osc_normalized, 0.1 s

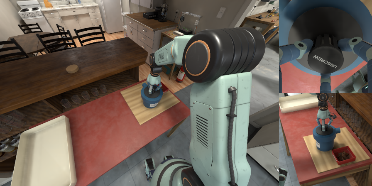R 506 43 189, 0 1 -100, -88 -48 0, 43, tips 0 -29 146, 26 15 146, -25 15 145. Base. Camera 48 200 731, 62 -8 -78, -13 -99 0

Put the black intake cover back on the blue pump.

[0.000, 0.000, 0.002, -0.002, 0.000, -0.034, 0.61, 0.000, 0.000, 0.000, 0.000, 0.000, 0.000, 0.000, 0.000, 0.000, 0.000, 0.000, 0.000]
